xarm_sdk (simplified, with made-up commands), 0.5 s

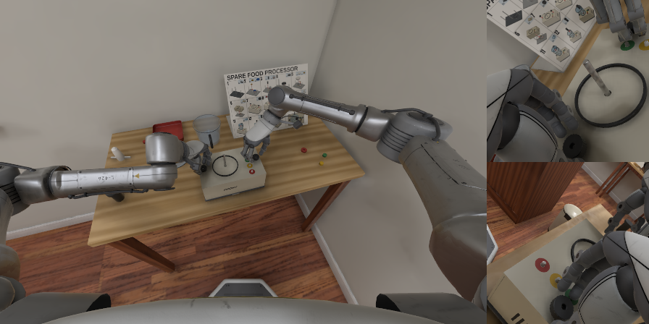R 601 -49 128, 1 1 -100, -53 85 1, 33, tips 15 26 134, 26 75 135, 6 75 135, -11 44 70. L 546 152 129, 0 -1 -100, -94 34 0, 33, tips 15 -26 134, 25 -75 136, 6 -75 136, -11 -43 70. Base. Head 0 52. Camera 131 1 684, 62 0 -79, 0 -100 0
right.set_servo_cartesian([601.0, -48.8, 127.7, 179.7, 0.6, -148.0])
right.set_gripper_position(269)
right.move_thumb(14.6, 26.1, 133.8)
right.move_index(25.7, 75.0, 134.9)
right.move_middle(6.4, 75.2, 135.3)
right.move_ring(-10.6, 43.8, 70.4)
left.set_servo_cartesian([545.8, 151.5, 128.6, -179.9, -0.5, -110.0])
left.set_gripper_position(268)
left.move_thumb(14.6, -26.2, 134.1)
left.move_index(25.3, -74.9, 135.7)
left.move_middle(6.3, -75.3, 135.6)
left.move_ring(-10.6, -43.5, 70.4)
base.move(0.0, 0.0, 0.0)
head.move(0.0, 51.6)

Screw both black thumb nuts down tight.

right.set_servo_cartesian([600.2, -48.5, 122.0, 179.0, -0.4, -101.1])
right.set_gripper_position(263)
right.move_thumb(15.1, 26.2, 133.9)
right.move_middle(6.4, 75.1, 135.4)
right.move_ring(-10.6, 43.6, 71.4)
left.set_servo_cartesian([547.1, 151.8, 122.1, -179.4, 0.0, -63.5])
left.set_gripper_position(266)
left.move_thumb(14.1, -26.3, 134.1)
left.move_index(25.3, -75.7, 135.5)
left.move_middle(6.3, -75.2, 135.6)
base.move(0.0, 0.1, 0.0)
